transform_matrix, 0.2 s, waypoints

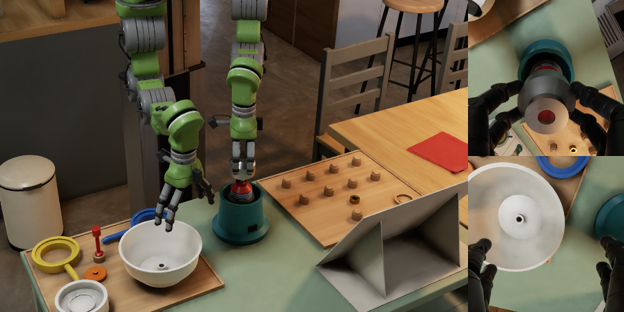R 493 -368 184, 0 0 -100, -14 99 0, 126, tips 18 -74 147, 18 74 147, -18 74 147, -18 -74 147. L 461 -155 219, 0 0 -100, -77 64 0, 54, tips 19 36 146, 18 -34 146, -18 -35 146, -18 36 146. Base. Camera 1540 -1131 1144, -64 56 -53, 65 76 2
right matrix: -0.990 -0.144 0.002 0.493 -0.144 0.990 0.003 -0.368 -0.002 0.003 -1.000 0.184; gripper: 0.126; thumb: 0.018 -0.074 0.147; index: 0.018 0.074 0.147; middle: -0.018 0.074 0.147; ring: -0.018 -0.074 0.147
left matrix: -0.641 -0.767 0.002 0.461 -0.767 0.641 0.000 -0.155 -0.001 -0.002 -1.000 0.219; gripper: 0.054; thumb: 0.019 0.036 0.146; index: 0.018 -0.034 0.146; middle: -0.018 -0.035 0.146; ring: -0.018 0.036 0.146
base: 0.000 0.000 0.000

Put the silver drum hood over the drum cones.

right matrix: -0.990 -0.144 0.002 0.493 -0.144 0.990 0.002 -0.368 -0.002 0.002 -1.000 0.184
left matrix: -0.642 -0.767 0.001 0.461 -0.767 0.642 -0.001 -0.155 0.000 -0.002 -1.000 0.218; gripper: 0.039; thumb: 0.019 0.020 0.143; index: 0.018 -0.010 0.140; middle: -0.018 -0.011 0.140; ring: -0.018 0.011 0.141
